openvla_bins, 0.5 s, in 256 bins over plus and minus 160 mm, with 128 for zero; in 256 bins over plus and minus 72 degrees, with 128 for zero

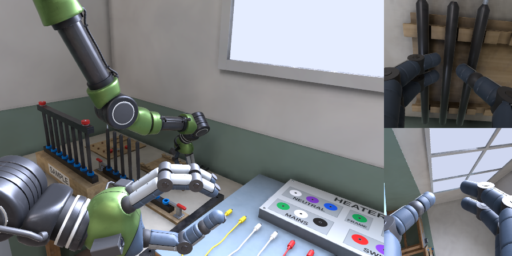R 19 90 336, 97 -23 -1, -22 -91 -35, 30, tips 0 -24 146, 12 23 147, -12 23 147. L -38 180 1177, -3 94 33, -76 -24 60, 18, tips 0 18 145, 12 -17 146, -12 -17 147. Base. Camera 619, 3 -94 -34

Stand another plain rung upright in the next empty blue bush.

128 128 128 128 128 128 61 128 128 128 128 128 128 128 128 128 128 145 135 128 128 128 38 128 128 128 128 128 128 128 128 128 128 128 128
